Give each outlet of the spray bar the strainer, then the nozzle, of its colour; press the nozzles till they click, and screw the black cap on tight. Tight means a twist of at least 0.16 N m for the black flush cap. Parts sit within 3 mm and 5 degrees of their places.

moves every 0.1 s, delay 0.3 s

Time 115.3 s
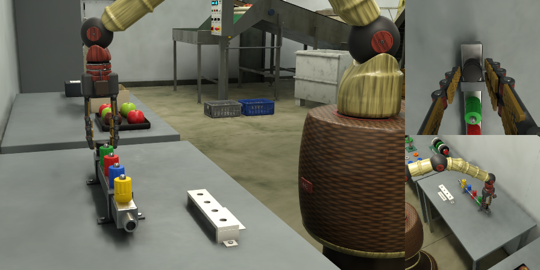C514 R434583569500600500594500533044e526460570

hold
hold
hold
hold
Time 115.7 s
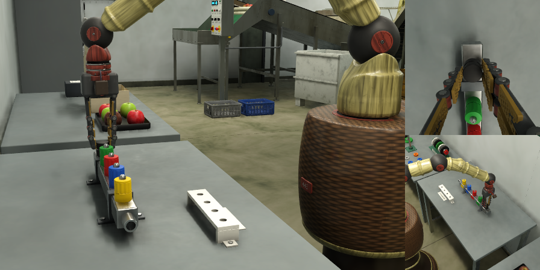C514 R434583569500600500594500533033e526460570

hold
hold
hold
hold
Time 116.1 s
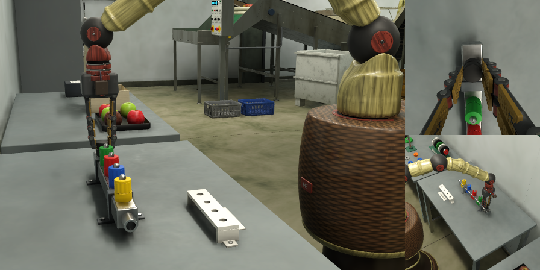C514 R434583569500600500594500533032e526460570

R502497500
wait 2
R502497500500522500500
R502497500501545500500
R502497500501556500500
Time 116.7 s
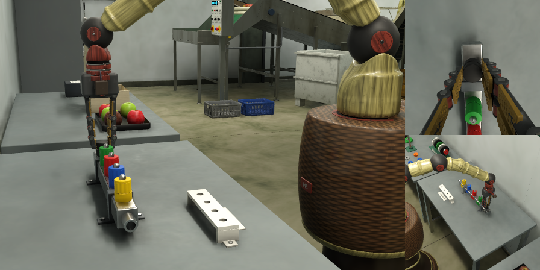C514 R434583569500600500594500533032e526460570

R502497500501556500500
R502497500501556500500
R502497500501556500500
R502497500501556500500
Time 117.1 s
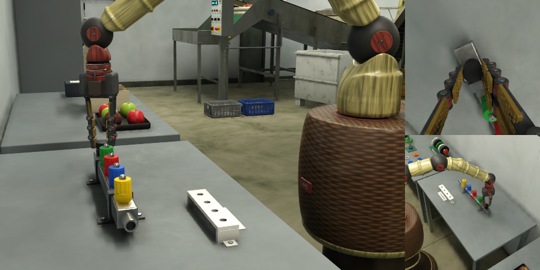C514 R434583569500600500599500484032e526460570

R502497500501556499500
R502497500501556499500
R502497500501556500500
R502497500501556500500
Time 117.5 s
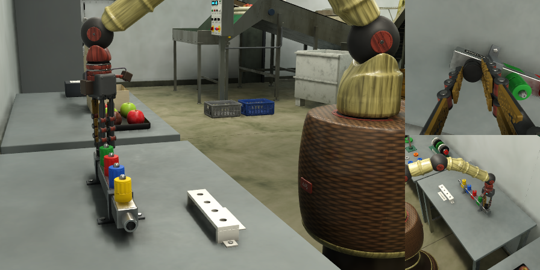C514 R434583569500600500549500413032e526460570

R502497500501556500500
R502497499501556499500
R502497499501556499500
R502497499501556499500
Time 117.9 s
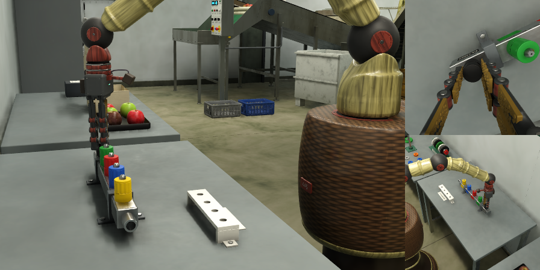C514 R434583569500600500482500402032e526460570

R502497499501556499500
R502497499501556499500
R502497499501556499500
R501497499501556499500
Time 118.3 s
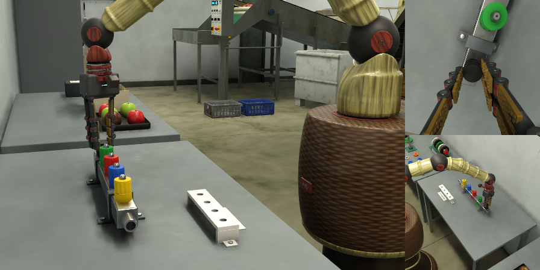C514 R434583569500600499417499445032e526459571

R501497499501556499500
R501497500500556499500
R501497500500556499500
R501497500500556499500
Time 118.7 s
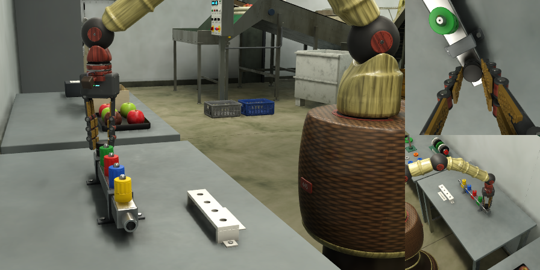C514 R434583569499600500405499531032e526459570

R501497500500553499500
R501497500500535500500
R502497500500515500500
Re500510498
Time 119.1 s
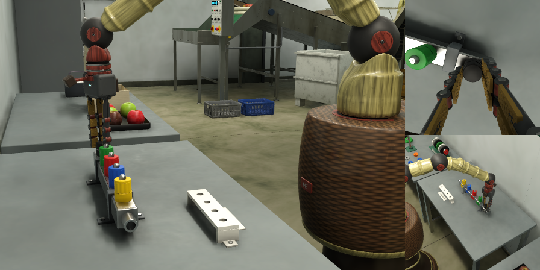C514 R434583569501600500454500589033e525460570

R503497500500503500500
hold
hold
R503497500500503500528
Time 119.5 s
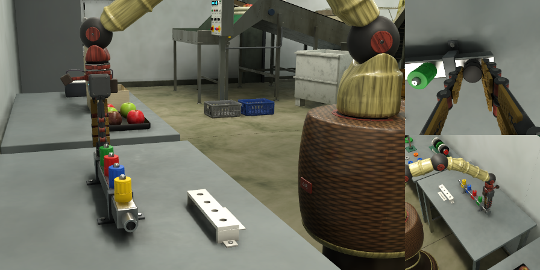C514 R433583569500600500472500596032e525460570

hold
hold
R503497500500502499500
hold
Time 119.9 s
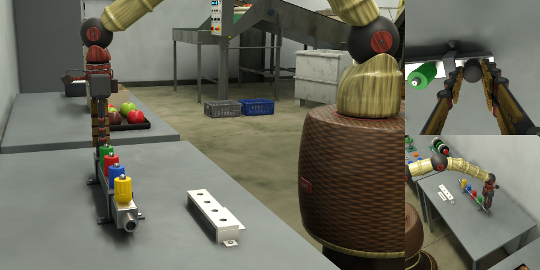C514 R433583569499600500473500596032e526460570

hold
hold
hold
R501497500
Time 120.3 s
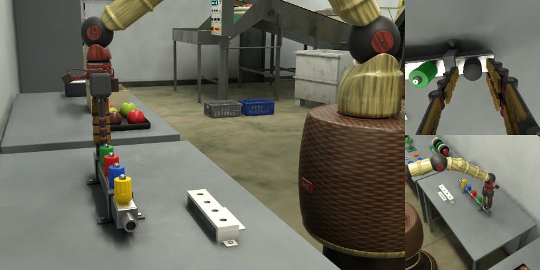C514 R434582569500600500474500597059e526460570

R501488500
R502477500
R507465500500500501500
R513460500500500502500
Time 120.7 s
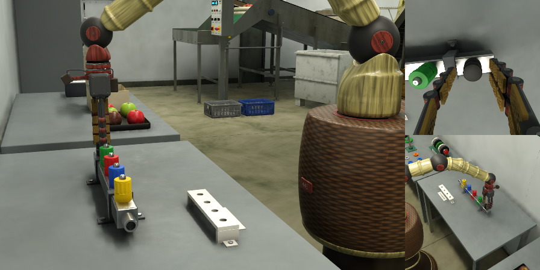C514 R434581569501600500475501597061e526459570

R518463500500500507500
R523472500500500513500
R528479500500499516500
R529482500500499516500
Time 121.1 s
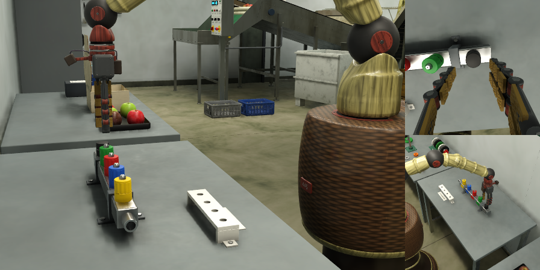C514 R438567569496600500475499597060e535448571

R524486500500500513500
R517490500500500510500
R509495500
hold
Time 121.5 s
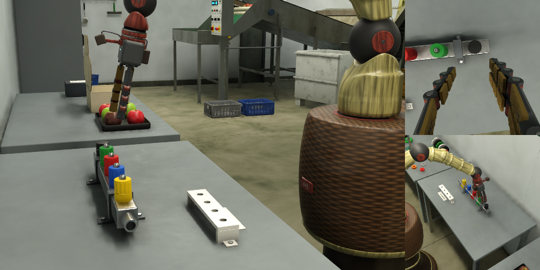C514 R449560569473596499475494597060e555435571

R501499501
Re501506501
hold
hold
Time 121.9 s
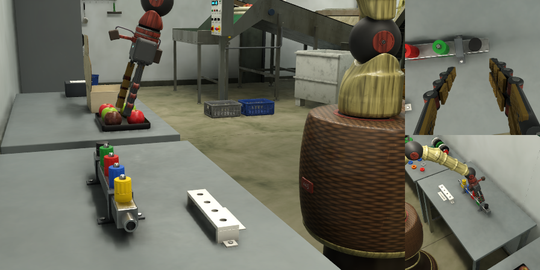C514 R451559569469595499475492596060e559433571

hold
hold
hold
hold
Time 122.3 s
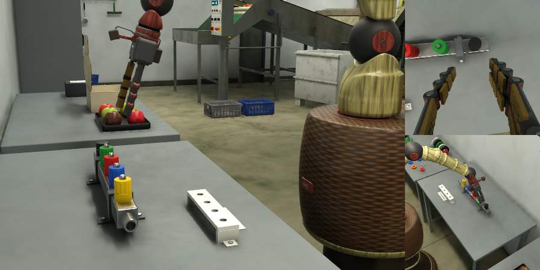C514 R451559569470595499475493597060e560434571

hold
hold
hold
hold
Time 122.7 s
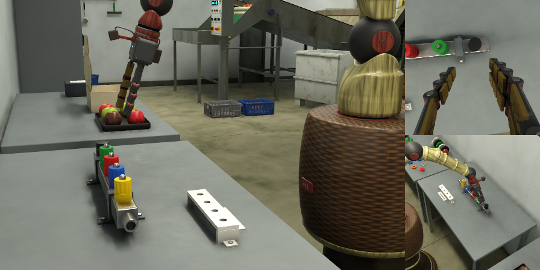C514 R451559569470595499475493596061e560434571

hold
hold
hold
hold
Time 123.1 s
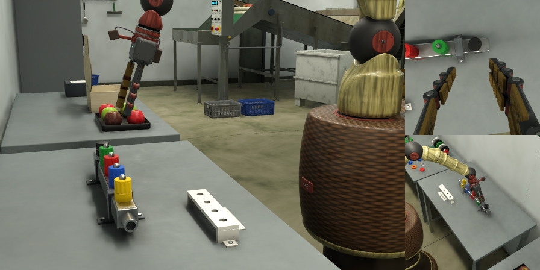C514 R451559569470595499475493596060e560434571

hold
hold
hold
hold
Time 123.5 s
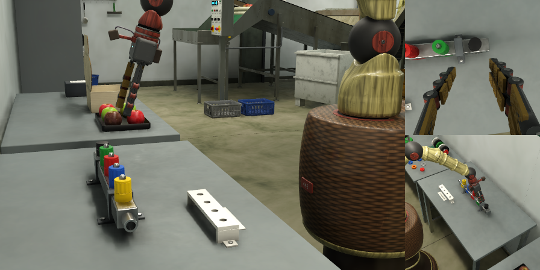C514 R451559569470595499475493596060e560434571

done
